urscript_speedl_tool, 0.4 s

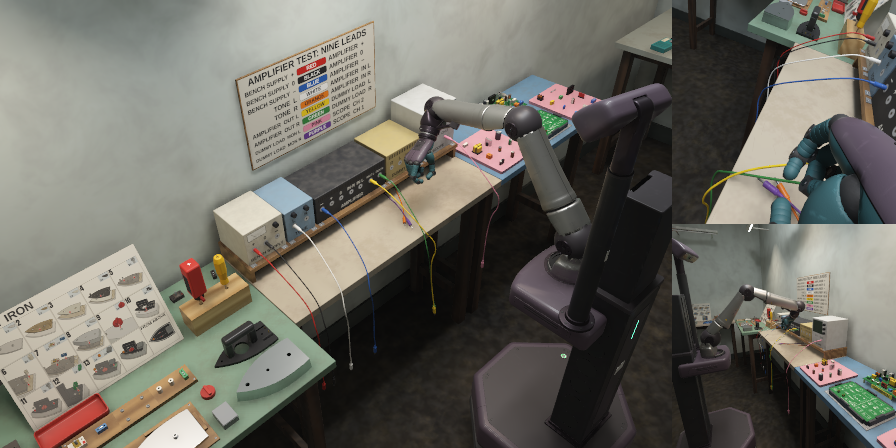R 213 1175 1548, 17 94 -30, -78 -5 -62, 8, tips 17 31 106, 18 63 108, 7 44 74, -9 40 66, -22 39 59. Base. Camera 2113, -4 65 76, 100 6 0

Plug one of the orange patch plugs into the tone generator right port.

speedl(in_tool([-0.108, -0.005, 0.153, 0.00, 0.00, 0.00]), a=5)
rq_move(234)
set_thumb([0.000, 0.000, 0.000])
set_index([0.000, 0.000, 0.000])
set_middle([0.000, 0.000, 0.000])
set_ring([0.000, 0.000, 0.000])
set_little([0.000, 0.000, 0.000])
set_base([0.000, 0.000, 0.000])
